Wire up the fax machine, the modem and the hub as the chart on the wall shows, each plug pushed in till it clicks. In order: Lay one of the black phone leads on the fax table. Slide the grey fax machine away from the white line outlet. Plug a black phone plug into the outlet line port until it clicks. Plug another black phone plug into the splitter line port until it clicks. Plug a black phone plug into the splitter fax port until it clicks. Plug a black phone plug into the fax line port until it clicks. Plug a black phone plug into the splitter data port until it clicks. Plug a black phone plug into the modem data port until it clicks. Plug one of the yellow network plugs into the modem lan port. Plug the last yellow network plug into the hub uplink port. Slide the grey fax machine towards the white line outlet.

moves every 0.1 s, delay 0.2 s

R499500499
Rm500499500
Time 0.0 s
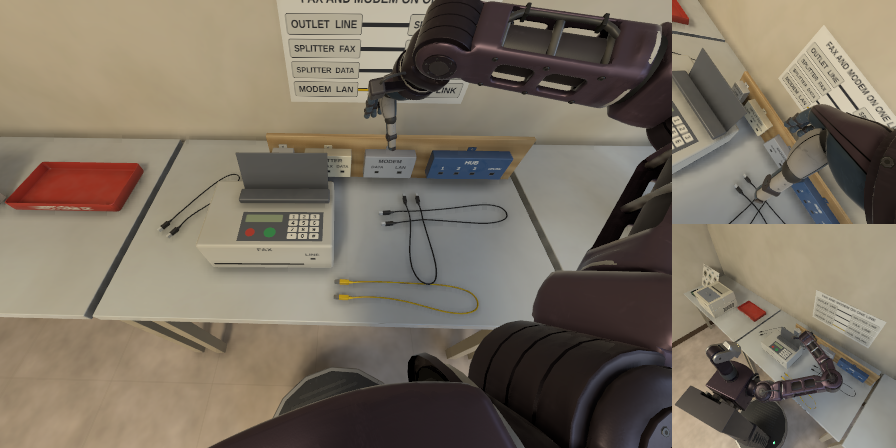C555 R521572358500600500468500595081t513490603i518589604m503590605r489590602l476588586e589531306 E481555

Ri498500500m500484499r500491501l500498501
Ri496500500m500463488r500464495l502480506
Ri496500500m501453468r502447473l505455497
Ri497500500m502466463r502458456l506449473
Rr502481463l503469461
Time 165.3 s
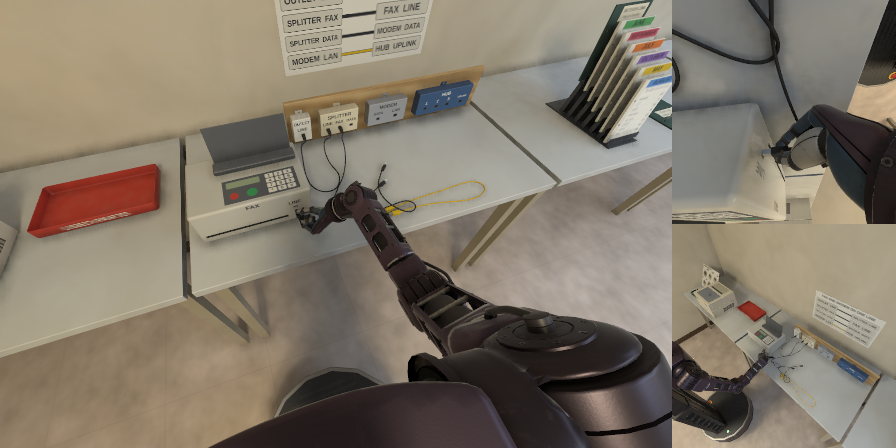C555 R476645365411513543497593464000t507533604i514549607m505538553r492536547l482535543e540612293 E481555

hold
hold
R499499500
R500499498e505501499
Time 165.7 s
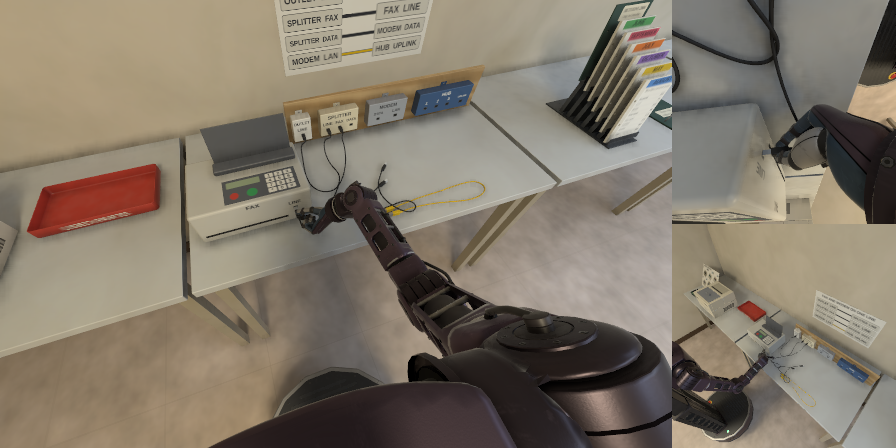C555 R476645365411514543497593464000t506534604i514548607m505538552r492536547l482535543e540612292 E481555

R501499496
R501499495t509515495i502484494
R500500495t509510497i501489496
R500500497
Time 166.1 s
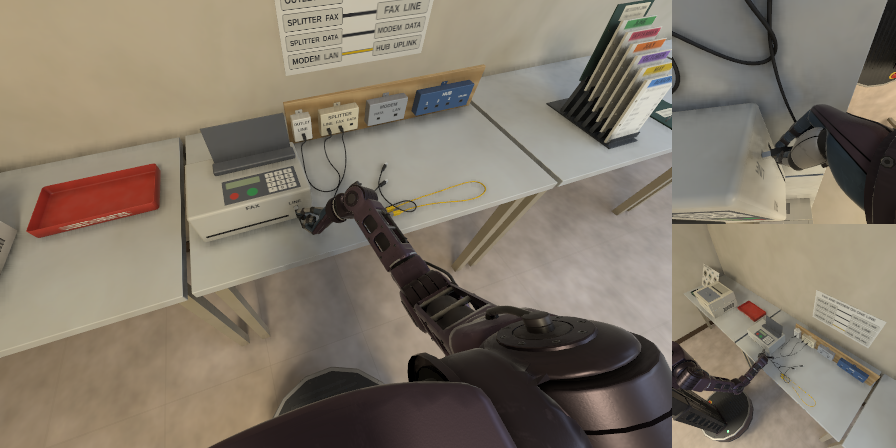C555 R476645365411513544496593464000t506533604i514548606m505538552r492536547l482535543e542612292 E481555

Rt507512497m500500501
Rt505512497i502487496
hold
hold
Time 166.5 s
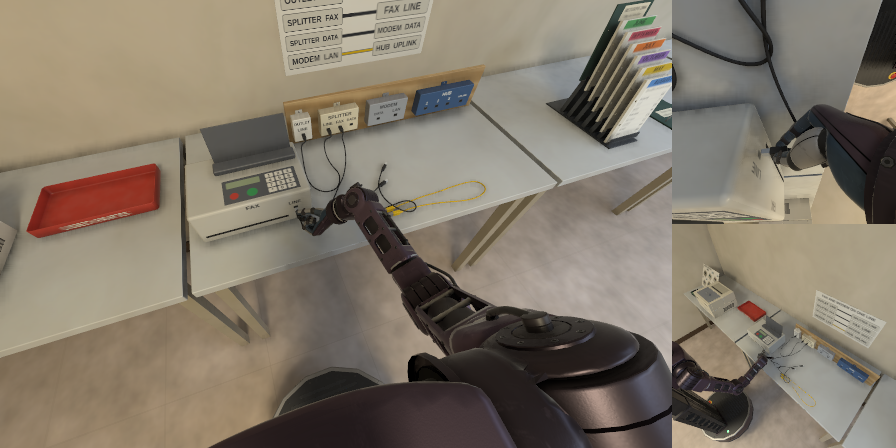C555 R476645364411513544496593464000t509532605i514549607m505538553r492536547l482535543e542613291 E481555

hold
R499498500501500500500
R500497501
R500498502
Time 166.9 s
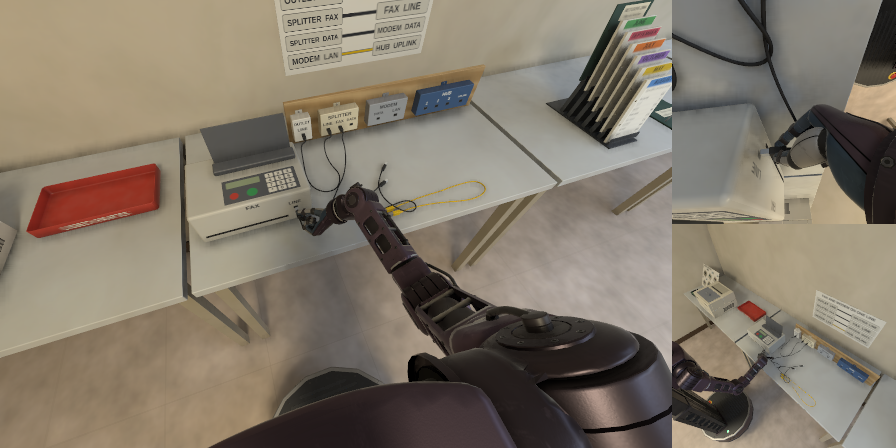C555 R476645364411513544496593464000t509532605i516548607m505538553r492536547l482535543e542613291 E481555

R499499503
R498499503
R498499502
R498499503t505514495i500485494
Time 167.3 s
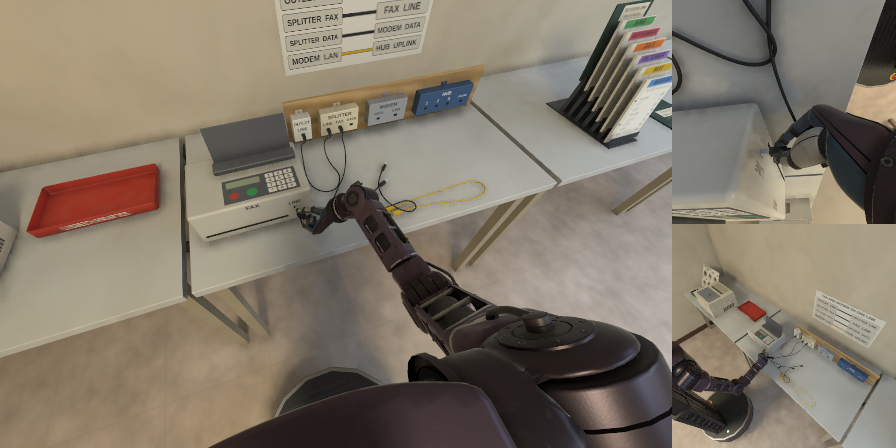C555 R476644365411513544496594465000t509532605i516548607m505538553r492536547l482535543e542613292 E481555

R498500503t505516495i501482494
R498500503t506517494i502481492m500500499
Rt506518493i501479491
Rt509518493i500479491
